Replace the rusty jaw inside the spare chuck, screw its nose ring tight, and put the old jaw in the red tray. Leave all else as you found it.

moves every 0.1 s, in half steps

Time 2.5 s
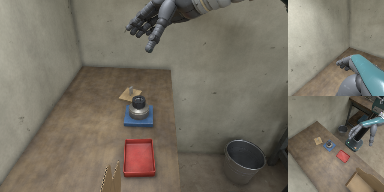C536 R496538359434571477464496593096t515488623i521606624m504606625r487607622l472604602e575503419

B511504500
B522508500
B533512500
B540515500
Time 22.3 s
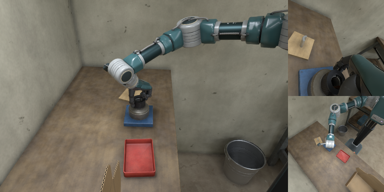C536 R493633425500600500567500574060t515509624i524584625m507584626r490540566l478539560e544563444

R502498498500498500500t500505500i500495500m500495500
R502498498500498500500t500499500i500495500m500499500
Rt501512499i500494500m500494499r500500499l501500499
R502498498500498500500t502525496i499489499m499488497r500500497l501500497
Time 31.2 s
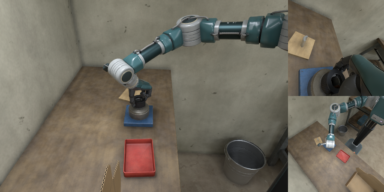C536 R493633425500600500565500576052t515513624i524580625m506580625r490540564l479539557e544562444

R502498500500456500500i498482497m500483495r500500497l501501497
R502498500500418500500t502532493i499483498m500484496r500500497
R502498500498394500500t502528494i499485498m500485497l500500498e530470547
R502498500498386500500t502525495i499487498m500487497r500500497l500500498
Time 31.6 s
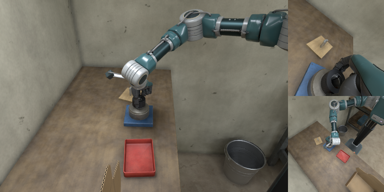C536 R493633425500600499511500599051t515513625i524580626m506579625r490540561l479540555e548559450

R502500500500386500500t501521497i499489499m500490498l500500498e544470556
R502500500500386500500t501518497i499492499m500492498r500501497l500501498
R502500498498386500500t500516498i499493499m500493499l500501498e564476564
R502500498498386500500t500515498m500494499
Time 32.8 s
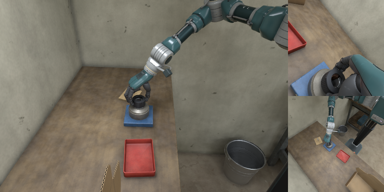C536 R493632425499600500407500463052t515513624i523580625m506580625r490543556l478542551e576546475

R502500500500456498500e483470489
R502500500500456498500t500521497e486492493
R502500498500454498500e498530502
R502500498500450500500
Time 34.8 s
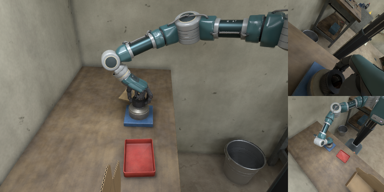C536 R493632425500600499600500492052t514513625i523580626m506579626r490543556l478542551e542558441

Rt501520497i500490499m500490498
Rt501510499i500495499m500495499
R502498500502502502500t501500500i499500500m500499500
Rt500499500i499501500m500501500
R502498500500510500500t500498500i500502500m500501500
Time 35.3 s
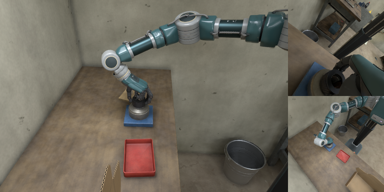C536 R493632425500600500600500491055t514511625i523581626m506581626r490543556l478542551e542558441

R502498498500546500500t500498500i500502500m500502500
R504500497500586500500t501497500i500503500m500503500e521506531
R504500499500608500500i500503500m500504500r500498503l500500502
R502498500500614500500r500498506l500499503
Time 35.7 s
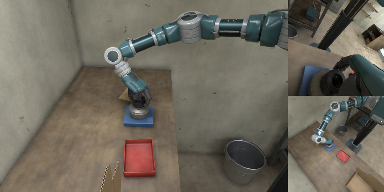C536 R493633425500600500583500444061t515509625i523584626m506584626r490542556l478542551e546559447

R504498497500614500500r500498506l501498506e565502579
R504496497500616500500m500500499r500500503
R503496495500616502500r500500502l500500503e584488581
R503496495500616502500r500500502l500500502
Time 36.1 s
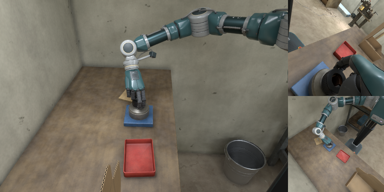C536 R493633426501600501515501401062t515508625i523585625m506585625r490541562l479540557e561558464

R503496495500612502500l500500502e579478559
R502498498500606502500r500500502e564468544
R501498496498588502500r500500502
R501498496498568502500r500500502l500499501
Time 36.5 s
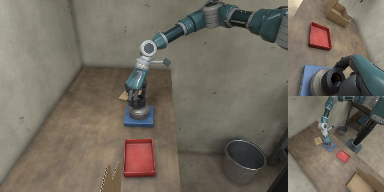C536 R493632426501600501444501417062t515508625i523585625m506585625r490540565l479540559e574552474

R503498495500556502500e517470511
R503498495500552502500
R503498495500552500500
R504498497500550500500e493470495
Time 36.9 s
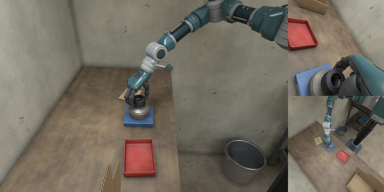C536 R493633425500600500417501444062t515508625i523585625m506585625r490540566l478539560e576546475

R504498497500548500500
R503498495500546500500
R504500497500548500500
R502500498502558500500
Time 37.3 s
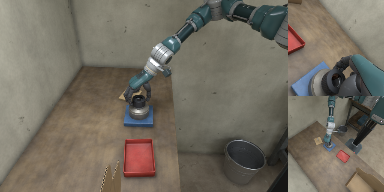C536 R493632425501600500403500475062t515508625i523585625m506585625r490540566l478539560e576545475

R502500498502574500500e482518493
R502498498502588502500
R499498496502602502500e447516468
R500498498502610500500
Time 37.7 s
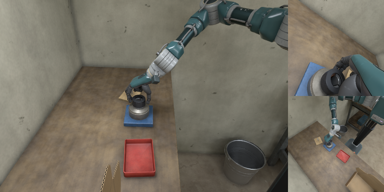C536 R493632425500600500406500534062t515508625i523585625m506585625r490540566l478539560e570549472

R501498496502614500500e423514444
R504500497502616500500
R502498498502616500500e430520435
R504500497502616498500
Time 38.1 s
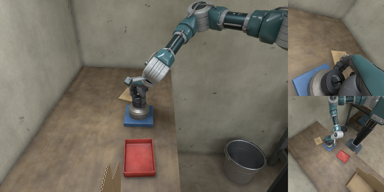C536 R492632425499600499461500592062t515508625i523585625m506585625r490540566l478539560e555553460

R503498495502616498500
R503500495502616498500e455528440
R503500495500616498500
R503498495500608498500e470522451
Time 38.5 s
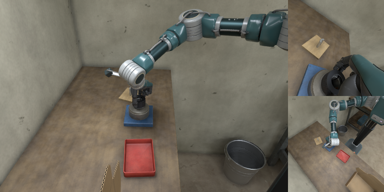C536 R492632425499600500542500591062t515508625i523585625m506585625r490540566l478539560e546559447

R504498497500568498500
R502498498500526500500
hold
hold
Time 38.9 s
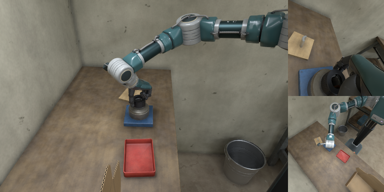C536 R493632425500600500568500574062t515508625i523585625m506585625r490540566l478539560e544561444

Rt500502500i500498500m500497500
R502498500500498500500t500505500i500495500m500495500
hold
R502498500500498500500t500504500i500495500m500495500
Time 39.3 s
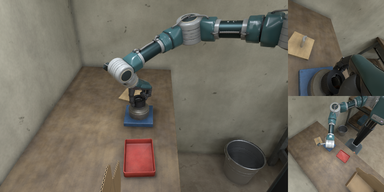C536 R493632425500600500567500574056t515511625i523582625m506581625r490540566l478539560e544561444

Rt500499500i500499500m500499500
R502498498500498500500t501512499i500494499m500495499r500500499l501500499
Rt502526496i499488499m500489498r500500497l501500497
R502498498502490500500t503536492i499483498m500484496
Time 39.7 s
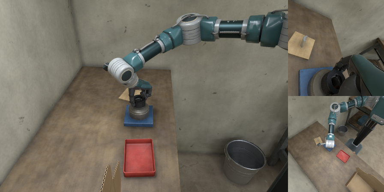C536 R493632425500600499566500575052t515513624i524580625m506580625r490540565l479539559e544561444

R504498497500456502500t502534492r500500497
R504498499500416502500i499482497m500483496r500500497l501500497e514474530
R504498499500394500500t502530493i498483497m500484496
R502498500500388500500t501527495i498486498m500486497r500500497
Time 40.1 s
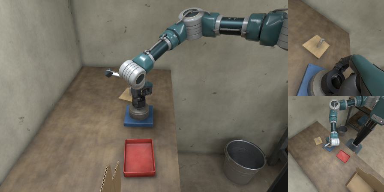C536 R493632425500600500522500598051t516513625i524579626m506579625r491540561l479539555e547556450

R502500500498386500500t501524495i498488498m500489497r500500497l500500498e544470556
R504500499498386500500t500521496i499490498m501490498l500500498
R504500499500386500500t500518498i499491499m501492499r499501497l500501498
R504500499500386500500t499517498i499492499m501493499e572482565
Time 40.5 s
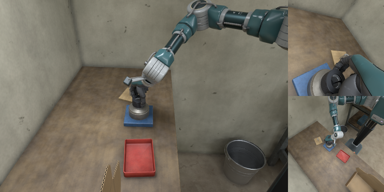C536 R492632425500600500443500582052t516512624i524579625m506579625r491540558l479539553e558551462

R504500497498384500500l500501499
R504500497498386500500t499519497i499491499m500492498r500501499l500501499e574484554
R504500499498394500500t499520497i499490499m500491498
R504500499498404500500t499521497i499489499m500490498r500502499l500501499
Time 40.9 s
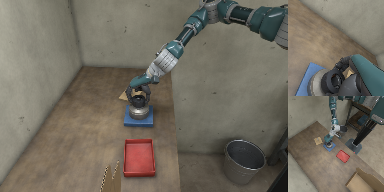C536 R493632425500600501401500516052t516513624i524580625m506580625r490541557l479541551e572547473

R504500499498418500500t499522497i499488499m500489498
R502500500498438500500t499522496m500488497
R502500500498454498500e490458492
R502500500498460498500t500521496
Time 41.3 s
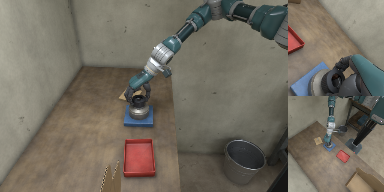C536 R493632425500600500405500468051t515514624i524580626m506580625r490543556l478541551e575543474

R502500500500460500500
R502500500500460500500e498510500
R502500500500456500500e508542509
R502500500500452500500
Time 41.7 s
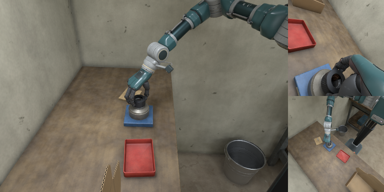C536 R493632425500600500419500441051t515513624i524580626m506580625r490543556l478541551e574543474

R502498500500450500500
R502498500500450500500
R502498500500440500500e490558492
R502498500500420500500
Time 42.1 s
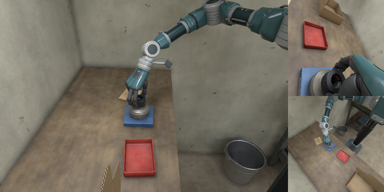C536 R493632425500600500446500416051t516513624i524580626m506580625r490543556l478541551e574552474

R502498500500404498500
R502498498500394500500e424526446
R502498498500388500500
R502498500500384500500
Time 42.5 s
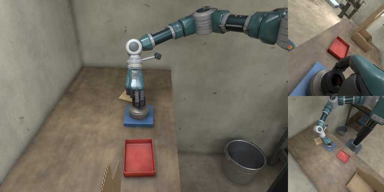C536 R493632425499600500516500401051t516514624i524580626m506580625r490543556l478541551e561559464

R502498500502384500500e411510412
R502498500502384500500
R502498500502384500500
R502498500502384500500e446494423
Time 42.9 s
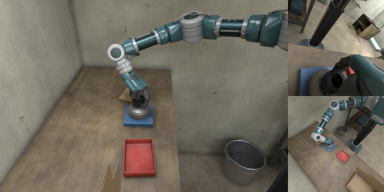C536 R493632425499600499583500445051t516514624i524580626m506580625r490543556l478541551e546560448

R502498498504394499500
R502496498504434499500
hold
R502498500502496500500
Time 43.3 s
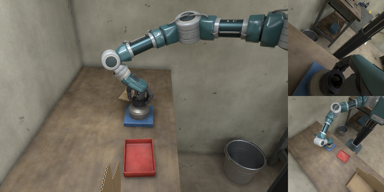C536 R493632425500600499600500491051t516513624i524580626m506580625r490543556l478541551e542558441

hold
hold
Rt500514498i498491499m501492499
Rt500504500i500498500m500498500
R504498499500502500500t500499500i500501500m500501500
